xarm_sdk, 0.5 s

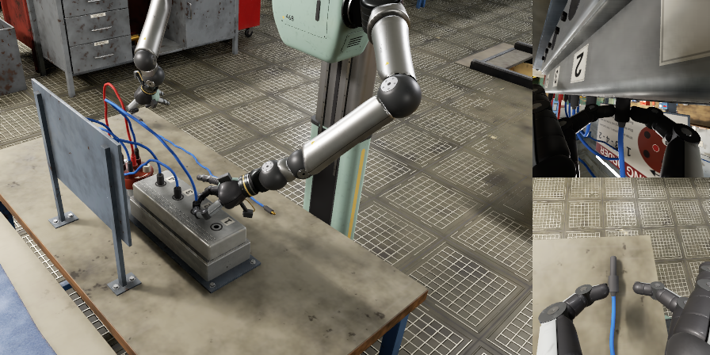R 387 -572 916, -8 -60 -80, -99 0 10, 30, tips 0 -25 129, 23 103 129, 0 23 131, -23 102 129. L 652 158 992, 62 -61 -49, 69 72 -1, 18, tips 0 20 128, 23 -102 129, 0 -15 131, -23 -103 129. Base. Camera 1306 1122 1838, -58 -61 -54, -75 66 5
right.set_servo_cartesian([387.2, -572.0, 916.5, 172.6, -36.5, -85.6])
right.set_gripper_position(205)
right.move_thumb(0.0, -25.1, 128.6)
right.move_index(23.0, 102.6, 129.0)
right.move_middle(0.0, 23.0, 130.6)
right.move_ring(-23.0, 102.4, 129.2)
left.set_servo_cartesian([651.5, 158.3, 992.1, -179.3, 60.4, 136.6])
left.set_gripper_position(118)
left.move_thumb(0.0, 20.2, 127.6)
left.move_index(23.0, -102.5, 129.4)
left.move_middle(0.0, -15.1, 130.7)
left.move_ring(-23.0, -103.1, 128.6)
base.move(0.0, 0.0, 0.0)

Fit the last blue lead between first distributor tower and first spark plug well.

right.set_servo_cartesian([386.8, -571.5, 916.9, 172.6, -36.5, -85.7])
right.set_gripper_position(209)
right.move_thumb(0.0, -25.4, 128.6)
right.move_index(23.0, 102.9, 128.7)
right.move_middle(0.0, 23.6, 130.3)
right.move_ring(-23.0, 102.9, 129.6)
left.set_servo_cartesian([608.8, 195.3, 1031.6, -180.2, 59.3, 134.9])
left.set_gripper_position(181)
left.move_thumb(0.0, 23.0, 128.4)
left.move_index(23.0, -102.7, 129.1)
left.move_middle(0.0, -21.9, 130.2)
left.move_ring(-23.0, -103.4, 128.3)
base.move(0.1, -0.1, 0.0)
